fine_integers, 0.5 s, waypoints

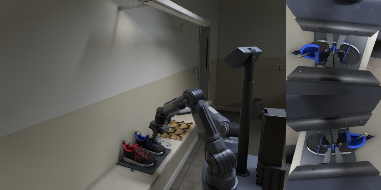R 538 -46 90, 25 68 -69, 94 0 34, 12. L 533 -9 103, 34 -4 -94, -94 0 -34, 2. Base. Camera -37 1133 719, 48 -85 -23, -87 -48 -4
53815,-4587,8954,-17371,-20048,-10634,1200,53344,-857,10279,-20441,20499,-3994,207,0,0,0

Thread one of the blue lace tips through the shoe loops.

52990,-5453,11313,-17924,-20422,-10214,1200,52967,1517,11216,-20536,20903,-4727,7,4,-25,-1
